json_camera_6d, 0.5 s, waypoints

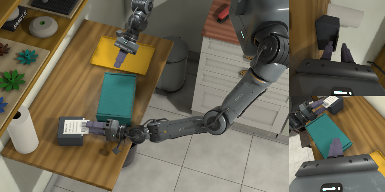R -120 -139 1969, -44 89 12, -83 -45 33, 0. L -230 131 1855, -99 -14 9, 2 -61 -79, 30. Base. Camera 1620, 1 -61 -79
{"right": {"position": [-0.120, -0.139, 1.969], "rotation": [-0.350, -0.047, -0.936, -0.827, -0.453, 0.332], "gripper": 0.000}, "left": {"position": [-0.230, 0.131, 1.855], "rotation": [-0.167, 0.777, -0.606, 0.015, -0.613, -0.790], "gripper": 0.030}, "base": [0.000, 0.000, 0.000]}

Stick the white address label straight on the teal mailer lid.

{"right": {"position": [-0.120, -0.139, 1.969], "rotation": [-0.350, -0.046, -0.936, -0.828, -0.453, 0.332], "gripper": 0.000}, "left": {"position": [-0.234, 0.130, 1.856], "rotation": [-0.163, 0.778, -0.607, 0.015, -0.613, -0.790], "gripper": 0.030}, "base": [0.000, 0.000, 0.000]}
